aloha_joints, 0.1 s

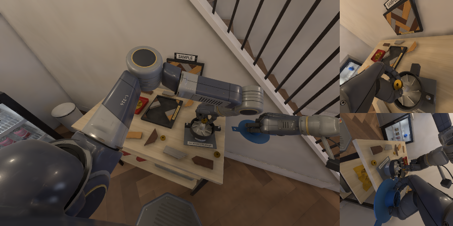R joints 70 77 -73 97 110 -70 -92, 497 -224 157, 56 13 -82, -22 98 0, 45, tips 15 15 124, 23 75 125, 6 75 126, -10 43 56, -22 42 51. L joints -7 107 -106 75 84 -106 134, 486 -11 139, 1 0 -100, -54 -84 0, 22, tips 15 -28 124, 24 -64 125, 6 -65 125, -10 -42 56, -22 -42 51. Torso joints 495. Base. Head 20 47. Camera 109 26 556, 64 24 -73, 34 -94 0
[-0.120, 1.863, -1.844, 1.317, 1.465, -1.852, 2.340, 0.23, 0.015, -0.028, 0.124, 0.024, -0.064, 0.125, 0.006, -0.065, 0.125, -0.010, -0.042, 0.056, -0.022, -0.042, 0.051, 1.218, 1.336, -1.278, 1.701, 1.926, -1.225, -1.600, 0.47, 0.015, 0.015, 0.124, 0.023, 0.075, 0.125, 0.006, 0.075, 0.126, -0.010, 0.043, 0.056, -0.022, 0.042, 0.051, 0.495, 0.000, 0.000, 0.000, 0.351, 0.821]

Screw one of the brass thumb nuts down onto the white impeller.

[-0.126, 1.853, -1.847, 1.316, 1.459, -1.849, 2.347, 0.07, 0.015, -0.041, 0.121, 0.022, -0.058, 0.123, 0.006, -0.057, 0.123, -0.011, -0.043, 0.055, -0.021, -0.041, 0.052, 1.218, 1.336, -1.278, 1.702, 1.926, -1.225, -1.600, 0.31, 0.017, 0.038, 0.120, 0.023, 0.064, 0.123, 0.007, 0.064, 0.122, -0.010, 0.043, 0.056, -0.021, 0.041, 0.051, 0.495, 0.000, 0.000, 0.000, 0.350, 0.821]
